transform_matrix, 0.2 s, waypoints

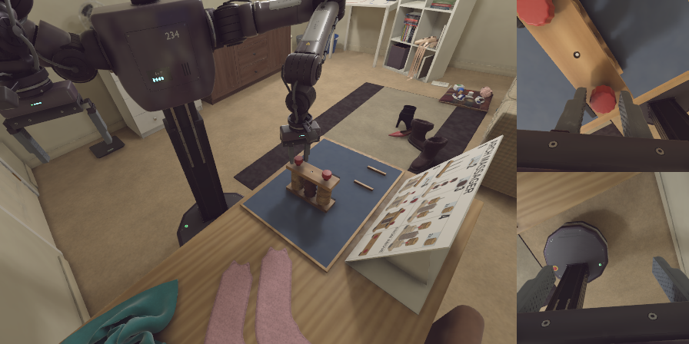R 368 -249 397, 0 0 -100, 0 -100 0, 110. L 403 278 156, 0 0 -100, -31 -95 0, 36. Base. Camera 901 -57 662, -68 26 -68, 43 90 -9
right matrix: 1.000 0.000 -0.001 0.368 0.000 -1.000 0.001 -0.249 -0.001 -0.001 -1.000 0.397; gripper: 0.110
left matrix: 0.951 -0.309 -0.002 0.403 -0.309 -0.951 0.001 0.278 -0.002 0.000 -1.000 0.156; gripper: 0.036
base: 0.000 0.000 0.000

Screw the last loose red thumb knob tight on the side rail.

left matrix: 0.982 0.191 -0.003 0.403 0.191 -0.982 -0.001 0.278 -0.003 0.000 -1.000 0.156
